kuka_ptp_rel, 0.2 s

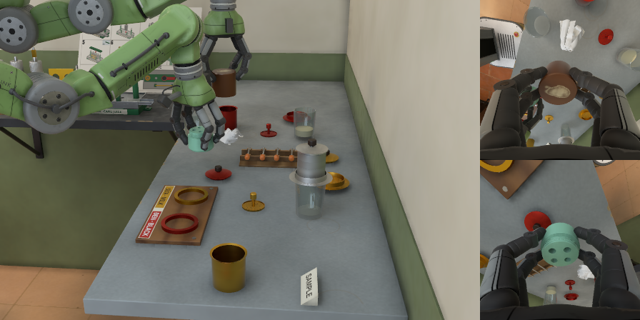R joints -25 -15 63 68 132 134 30, 474 -2 81, 14 11 -98, -59 80 0, 39, tips 19 -27 146, 18 28 146, -18 28 146, -18 -28 146. L joints -9 7 83 25 114 155 -51, 556 126 191, 0 0 -100, 99 11 0, 30, tips 19 20 145, 18 -26 146, -18 -33 146, -18 27 146. Torso joints 740. Base. Camera 296 -1172 504, 21 90 -37, 97 -23 -1

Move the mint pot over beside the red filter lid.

R: PTP_REL {A1 0.02, A2 0.09, A3 -0.05, A4 -0.08, A5 0.03, A6 -0.03, A7 0.00}
R: GRIP(24.0)
L: PTP_REL {A1 0.01, A2 0.12, A3 -0.14, A4 -0.01, A5 0.04, A6 -0.04, A7 0.02}
L: GRIP(14.6)
SET_base({forward -2.0, left -2.1, turn_left 3.06})
